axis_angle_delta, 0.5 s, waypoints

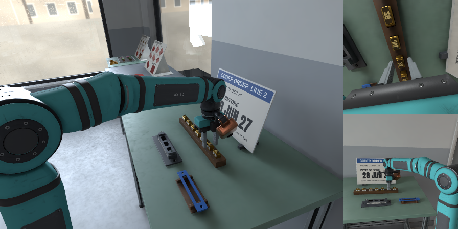R 569 321 50, 0 0 -100, 99 12 0, 36. Camera 316 -306 524, 15 88 -45, 98 -21 -7

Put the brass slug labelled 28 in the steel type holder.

position: 0.0 0.0 -0.5; rotation: 0.29 -0.96 0.06 0.1; gripper: 0.0
